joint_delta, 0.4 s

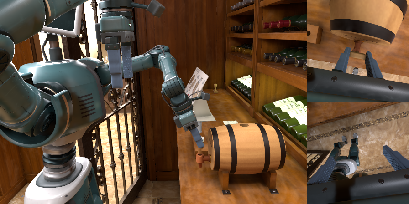R joints 150 56 -102 113 137 -111 62, 286 -238 420, 0 0 -100, 0 -100 0, 110. L joints 104 20 -107 107 -104 73 -89, 472 29 143, 39 0 -92, 1 -100 0, 35. Torso joints 503. Base. Camera 398 -764 502, -9 96 -26, 100 8 -6

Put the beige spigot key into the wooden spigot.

R499499499499499500499500 L473494481495468482513465
